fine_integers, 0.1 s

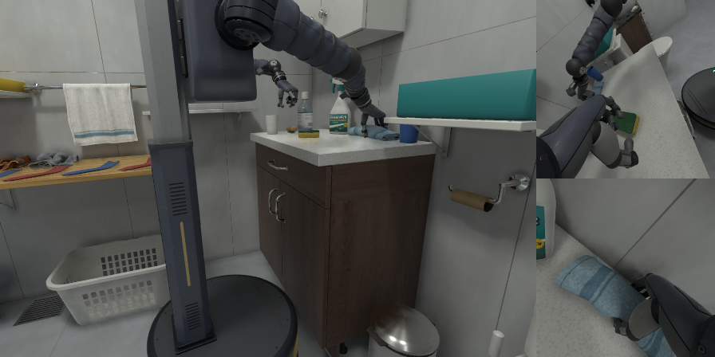R 715 69 875, 2 0 -100, 100 -5 2, 43, tips 15 20 124, 20 77 125, 4 80 124, -12 77 122, -27 78 109. L 439 325 993, 1 0 -100, -25 97 0, 24, tips 17 -20 106, 16 -75 108, 6 -43 74, -10 -40 66, -22 -39 59. Base. Camera -162 -812 1000, 38 89 -26, 91 -41 -3
71538,6898,87538,22621,21585,233,4281,1549,2047,12354,2036,7661,12487,433,7995,12446,-1210,7692,12176,-2748,7846,10940,43872,32492,99268,-4023,31109,-51,2429,1684,-1965,10645,1627,-7461,10769,636,-4328,7445,-990,-4005,6576,-2171,-3935,5908,0,0,0

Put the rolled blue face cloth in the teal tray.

71557,6831,87518,22708,21667,185,3472,1549,2547,12354,2038,7330,12544,432,7654,12501,-1210,7192,12176,-2740,7511,10940,43889,32470,99303,-4023,31109,-49,2478,1653,-1958,10721,1590,-7488,10757,637,-4329,7456,-993,-3996,6576,-2130,-3943,5872,0,0,0
